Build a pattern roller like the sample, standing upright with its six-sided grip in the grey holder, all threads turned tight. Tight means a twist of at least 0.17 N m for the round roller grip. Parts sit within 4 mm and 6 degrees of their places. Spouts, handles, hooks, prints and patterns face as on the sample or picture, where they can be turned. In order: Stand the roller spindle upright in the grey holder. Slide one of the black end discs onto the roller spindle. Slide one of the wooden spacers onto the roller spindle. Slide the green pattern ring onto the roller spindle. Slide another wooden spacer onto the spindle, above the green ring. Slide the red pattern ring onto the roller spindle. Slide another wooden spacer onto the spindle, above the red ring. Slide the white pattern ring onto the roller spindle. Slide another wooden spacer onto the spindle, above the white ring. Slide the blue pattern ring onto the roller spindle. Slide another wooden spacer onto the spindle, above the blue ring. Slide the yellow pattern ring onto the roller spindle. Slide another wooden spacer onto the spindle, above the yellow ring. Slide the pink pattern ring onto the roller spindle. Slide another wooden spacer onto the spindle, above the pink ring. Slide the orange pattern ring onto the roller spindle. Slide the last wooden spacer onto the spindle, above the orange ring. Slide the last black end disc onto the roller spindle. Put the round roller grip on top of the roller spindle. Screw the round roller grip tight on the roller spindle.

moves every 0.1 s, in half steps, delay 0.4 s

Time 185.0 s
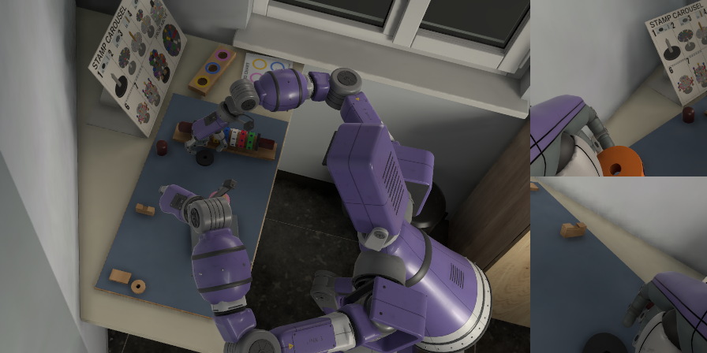C558 R498874503503599486402500479037t515511613i515583615m506544574r490540566e591831536 L490818431515594531590500456031t515485610i516422610m506455562r489457556e527806342

L542504515
L521502509
hold
L500500500
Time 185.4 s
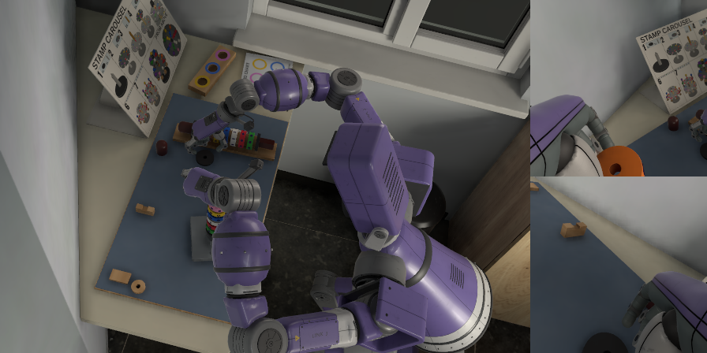C558 R498874503503599486402500479037t515511613i515583615m506544574r490540566e591831536 L503811436514594531590500457031t515485610i516422610m506455562r489457556e528800344

hold
hold
L500504500
L500506500
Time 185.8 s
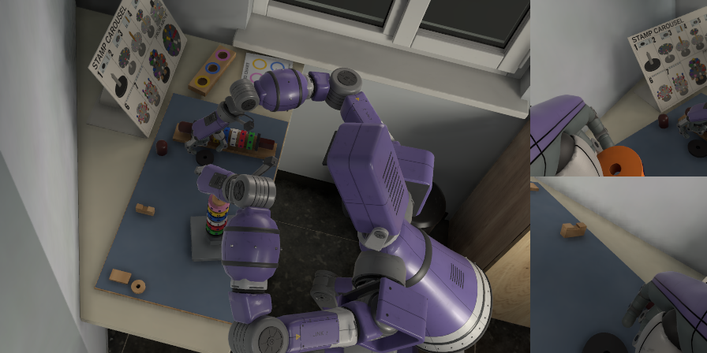C558 R498874503503599486402500479037t515511613i515583615m506544574r490540566e591831536 L507811438515594531590500457031t515485610i516422610m506455562r489457556e528800344

L500508500
L500510500
L500512500
L500512500
L500512500
L500512500
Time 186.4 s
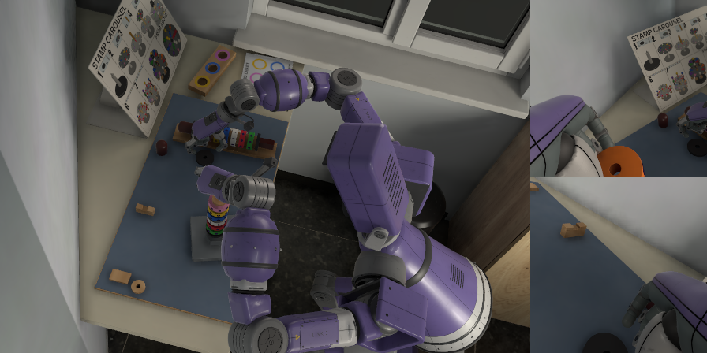C558 R498874503503599486402500479037t515511613i515583615m506544574r490540566e591831536 L507812438515594531590500457031t515485610i516422610m506455562r489457556e528801344

L500510500
L498510500t501492498
L498512500
L500512500
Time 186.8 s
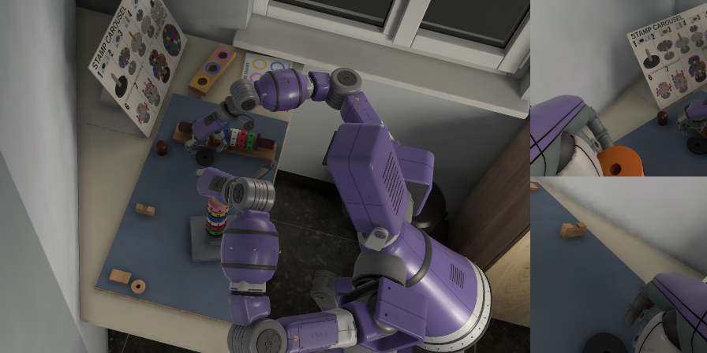C558 R498874503503599486402500479037t515511613i515583615m506544574r490540566e591831536 L507815438515594531590500457031t515485610i516422610m506455562r489457556e528802343

hold
L500502500
hold
hold
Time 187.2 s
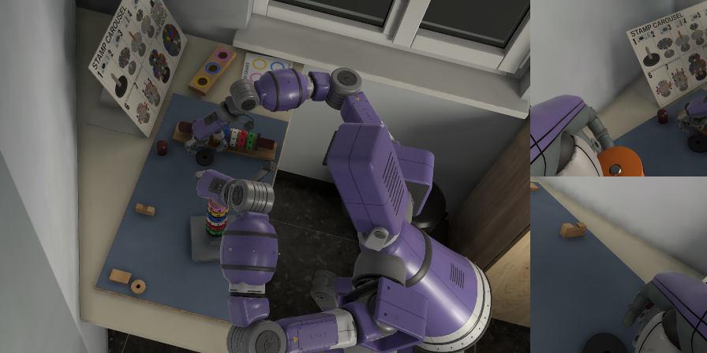C558 R498874503503599486402500479037t515511613i515583615m506544574r490540566e591831536 L507817438515594531590500457031t516484610i516422610m506455562r489457556e527803343

L500508500
L500516500
L500526500
L500528500
L500524500
